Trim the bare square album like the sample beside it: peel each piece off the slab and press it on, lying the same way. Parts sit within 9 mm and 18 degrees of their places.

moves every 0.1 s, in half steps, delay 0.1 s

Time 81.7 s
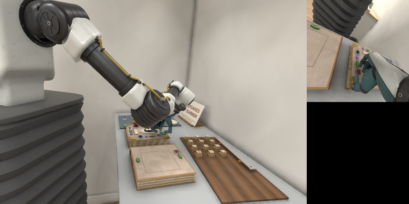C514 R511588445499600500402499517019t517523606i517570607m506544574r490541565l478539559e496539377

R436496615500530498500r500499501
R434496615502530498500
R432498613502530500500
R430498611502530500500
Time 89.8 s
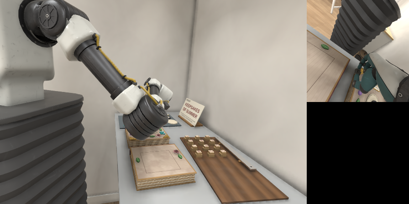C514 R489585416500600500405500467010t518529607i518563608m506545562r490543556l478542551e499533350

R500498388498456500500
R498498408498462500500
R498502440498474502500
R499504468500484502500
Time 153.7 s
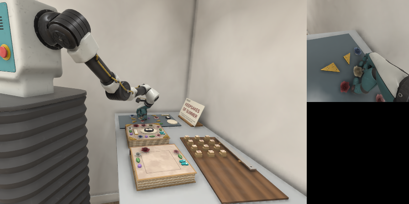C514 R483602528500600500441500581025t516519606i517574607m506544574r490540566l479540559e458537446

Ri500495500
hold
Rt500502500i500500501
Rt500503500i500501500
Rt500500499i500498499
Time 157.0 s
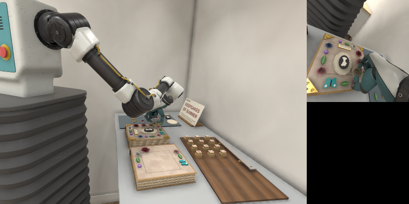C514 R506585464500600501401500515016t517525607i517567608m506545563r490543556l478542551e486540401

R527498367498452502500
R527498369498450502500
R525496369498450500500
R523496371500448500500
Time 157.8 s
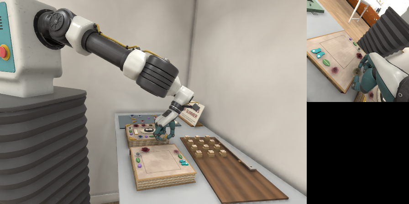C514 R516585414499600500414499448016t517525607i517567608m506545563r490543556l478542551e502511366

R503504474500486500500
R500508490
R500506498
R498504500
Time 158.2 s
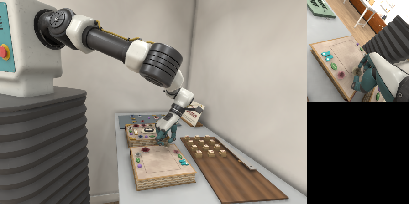C514 R517587409499600500419499441016t517525607i517567608m506545563r490543556l478542551e504503364

R498502502
hold
hold
R498496500
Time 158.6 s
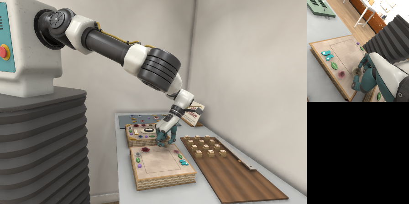C514 R518588409499600500419499441016t517525607i517567608m506545563r490543556l478542551e503507363

hold
R498498500
R496506502500500498500
R496516502
R496520504
R496520504500500498500
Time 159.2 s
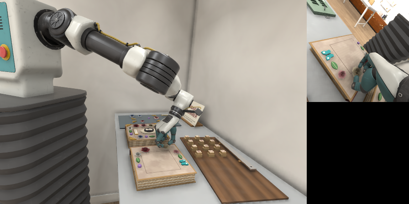C514 R517590409500600500419500441016t517525607i517567608m506545563r490543556l478542551e501510363

R498516502
R498510500t501505498i501494498
Rt500501500i500497500
R498508500t500498501i500500501
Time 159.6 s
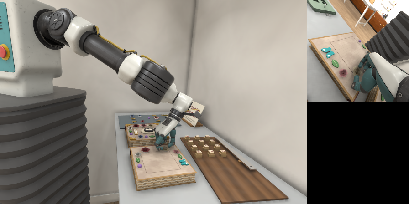C514 R517593409501600500419501441016t517525606i517568607m506545563r490543556l478542551e499515364

Rt499496501i499503501
Rt499496501
Ri500503500
Rt500498500
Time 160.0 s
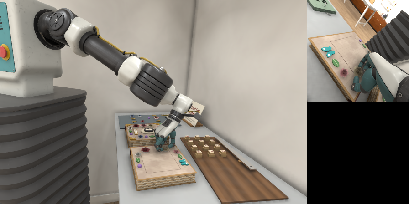C514 R517594409500600500419500441021t516522607i517570608m506545563r490543556l478542551e498517364

Ri500502500
hold
R498490500
R498482500i499502501
R496476502t500501500m500499503r500499502l500499501
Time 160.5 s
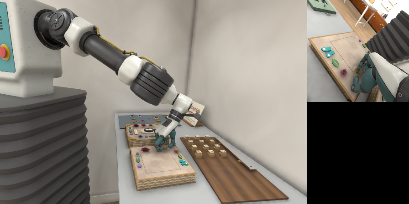C514 R517593409501600500419500441023t517520607i517571608m506545563r490543556l478542551e498516364

R494476504i500501500m500499507r500496503l501497503
R496482504i500499500m500498507r500499505l500499504
Rm500499507r500499504l501498504
Ri500499500m500500505r500500507l500499506
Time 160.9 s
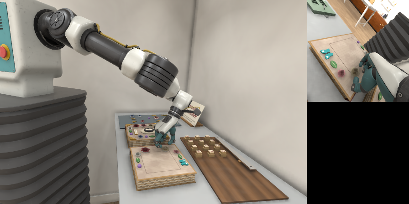C514 R517590410501600500419501441021t517521607i517572608m506543569r490541560l478540554e501510363

Rt501506500i501494500m500501504r500499506
Rt500507500i500498500
Rt500503499i500497499m499500500r499500500l501500500
Rt501507500i501495500m500500501r500500501l501500501
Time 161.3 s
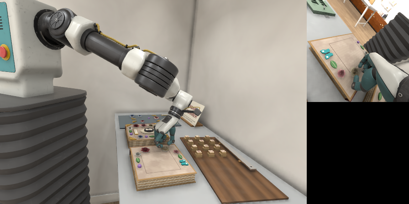C514 R517590410500600500419500441015t517527607i517568608m506544574r490540566l478539559e501510363

Rt501506500
Rt501504500i501495500r500500501
Rt500500499i500496500
Rt500500499
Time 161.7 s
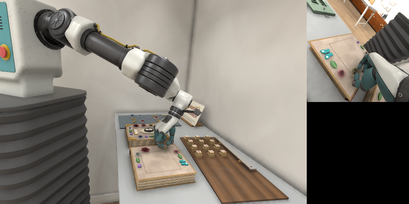C514 R517590410500600500419500441007t518532607i518563608m506544575r490540567l479539560e501510363

Rt500501500
Rt500499500i500498499
R498498500t500502499i501496498m500500498r500500498l500500499
R498504500t500500499i500499499m500500499r500500499
R496508500t500503499i500498499m500500498r500500499
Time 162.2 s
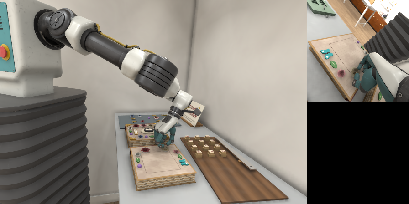C514 R517590410500600500419500441005t518532606i518560607m507544574r490540566l479539560e501510363

R496510500t500501501i500502501m500500501r500500501l500500501
R498508502l500500501
hold
Ri499503503
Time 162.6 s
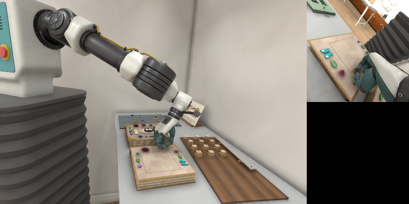C514 R517591410501600500419500441002t518534605i519559606m507544574r490540566l479539560e500513363

Rt499498502
Rt499498503i498503504
hold
R498504500t499497503i498504504
R498496500t499497503i498504504
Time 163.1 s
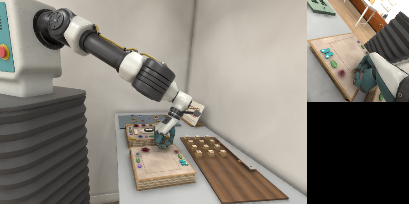C514 R517591410501600500419500441002t518535605i518559606m507544574r490540566l478539560e500513364

R496488508500504500500t499488502i497516504
R491478524500512500500t499484502i497517502
R486476549500524500500t499487501i499508499
R477482575500538500500t500497499i500499497
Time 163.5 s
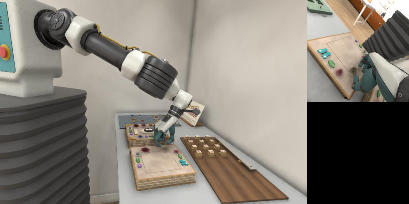C514 R516589412501600500416500445022t516522608i516574610m507544574r490540566l478539560e501512364

R470494595500548500500t501502499i501496498
R468498607500552500500
R468498609500554500500t500502499i500499500
R470496605500554500500
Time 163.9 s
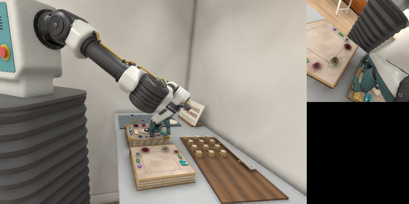C514 R510588434500600499402500481020t517522607i517571608m507544574r490540566l478539560e495528376

R470496605500554500500
R470498603502554500500
R468498605502554500500
R468498605502554498500
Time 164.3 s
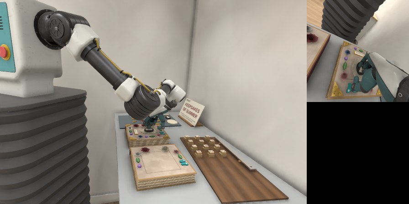C514 R504588456499600499402500519019t517523606i517571608m507544574r490540566l478539560e490537387

R468496605500554498500
R468496605500554500500
R468498605502554500500
R470498603502554498500
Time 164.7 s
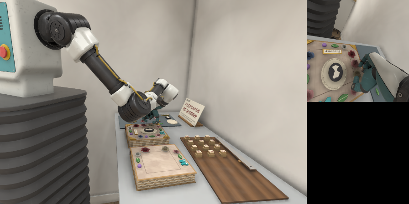C514 R499587475499600499413500550019t517523606i517571608m507544574r490540566l478539560e484543396

R468496603502556498500
R468496603500554498500
R468498605500554498500
R470498605502554498500
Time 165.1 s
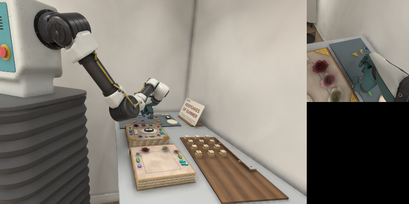C514 R492587499499600499442500581019t517523606i517571608m507544574r490540566l478539560e468549414

R470498603502554498500
R470498601502554498500
R470498599500554498500
R470498597500552498500
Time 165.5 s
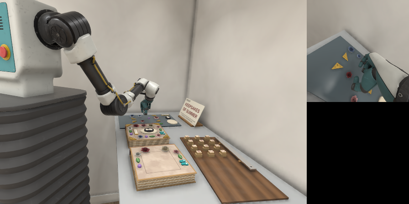C514 R486588520499600500476500597019t517523606i517571608m507544574r490540566l478539560e454549430

R472498595500550498500
R474498591500548496500
R477504575500540496500
R482512551502528498500
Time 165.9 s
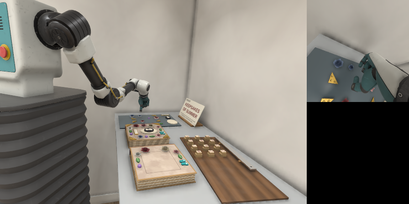C514 R481587537499600500506500600019t517523606i517571608m507544574r490540566l478539560e446544442

R493522524502516498500
R498528508
R500526500500502498500
R498520498
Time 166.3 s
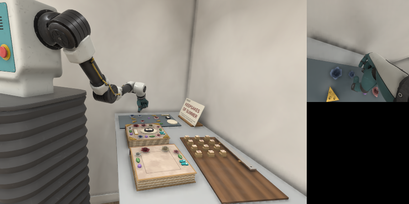C514 R480592542500600500516500599019t517523606i517571608m507544574r490540566l478539560e442540447

R498512498
hold
hold
hold
